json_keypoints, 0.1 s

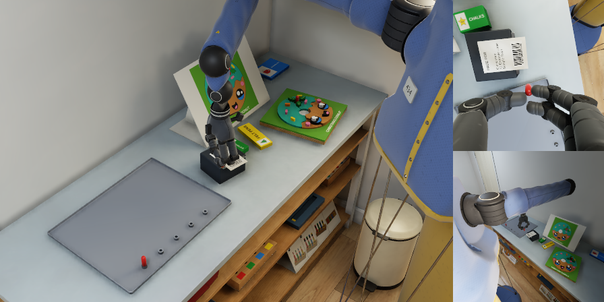R 559 -383 142, 0 1 -100, -31 95 1, 2, tips 0 -14 159, 15 14 161, -15 7 159. Camera 851 949 1276, -18 -76 -63, -98 22 1
{"arm": {"points": [559.5, -384.3, 261.8, 562.8, -393.1, 141.7, 555.8, -372.1, 142.0], "thumb": [0.0, -14.2, 158.8], "index": [15.2, 13.5, 161.3], "middle": [-15.2, 7.5, 158.5]}}

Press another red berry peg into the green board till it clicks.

{"arm": {"points": [513.8, -429.6, 261.3, 516.5, -438.1, 141.2, 508.9, -419.6, 141.4], "thumb": [0.0, -9.4, 155.9], "index": [15.2, 8.0, 158.7], "middle": [-15.2, 7.5, 158.9]}}
